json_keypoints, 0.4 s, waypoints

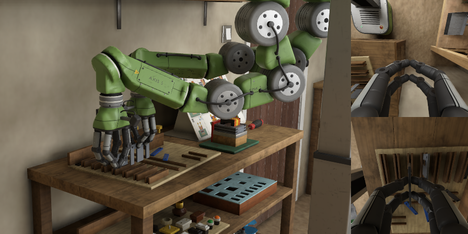R 461 249 106, 0 0 -100, 100 6 0, 0, tips 19 -6 145, 18 8 146, -18 8 146, -18 -6 146. L 335 506 133, 0 -1 -100, -1 100 -1, 0, tips 19 7 145, 18 -6 146, -18 -7 146, -18 6 146. Base. Camera -519 1394 536, 58 -78 -22, -80 -60 2
{"right": {"points": [461.3, 249.9, 225.9, 450.9, 248.9, 106.0, 470.9, 250.1, 105.9], "thumb": [18.7, -6.1, 145.4], "index": [18.4, 7.8, 146.3], "middle": [-18.4, 7.8, 145.7], "ring": [-18.4, -6.2, 145.8]}, "left": {"points": [335.6, 507.2, 253.2, 335.0, 516.0, 133.2, 335.2, 496.0, 133.4], "thumb": [18.6, 7.2, 145.4], "index": [18.4, -5.8, 146.2], "middle": [-18.4, -6.7, 145.6], "ring": [-18.4, 6.3, 145.7]}, "base": [0.0, 0.0, 0.000]}

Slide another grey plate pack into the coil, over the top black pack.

{"right": {"points": [461.4, 242.7, 228.0, 451.4, 241.4, 108.0, 471.4, 242.7, 108.0], "thumb": [18.7, 21.9, 126.4], "index": [18.4, -35.2, 112.1], "middle": [-18.4, -33.0, 114.0], "ring": [-18.4, 33.3, 114.4]}, "left": {"points": [336.1, 498.9, 257.1, 335.5, 508.7, 137.1, 335.7, 488.2, 137.2], "thumb": [18.6, 3.7, 144.9], "index": [18.4, -2.2, 144.9], "middle": [-18.4, -2.5, 144.5], "ring": [-18.4, 2.5, 144.4]}, "base": [1.6, -97.1, 0.000]}
